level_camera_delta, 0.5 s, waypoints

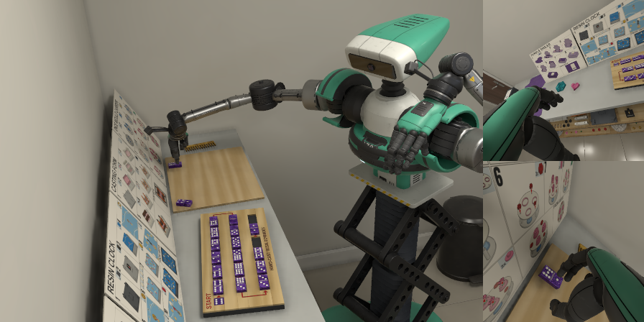R -317 928 1843, 0 100 3, -20 -3 98, 36, tips 15 21 124, 24 72 126, 6 73 125, -10 40 66, -22 40 59. L 328 573 1062, -3 100 -1, 83 3 55, 96, tips 15 12 123, 21 -106 124, 4 -106 125, -13 -107 122, -28 -104 102. Base. Camera 992, -3 46 89, 100 7 0

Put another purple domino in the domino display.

R484515530501508501499t500500500i500501499m500501500l500500500 L500500500 B500500500
